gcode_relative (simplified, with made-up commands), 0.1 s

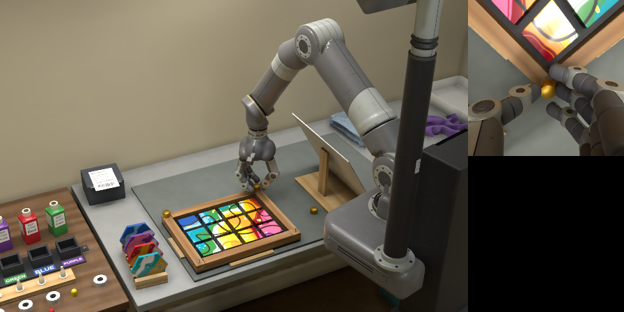R 642 -46 71, -1 0 -100, 85 53 -1, 19, tips 0 -19 175, 30 12 176, 0 23 179, -30 12 176. Base. Camera -825 1214 1363, 67 -53 -52, -63 -78 -1

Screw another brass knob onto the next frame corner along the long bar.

G91 G1 X0.0 Y0.0 Z0.0 A0.0 B-0.3 C-12.8 S3.8
M100 (index) 0.0 1.4 0.5
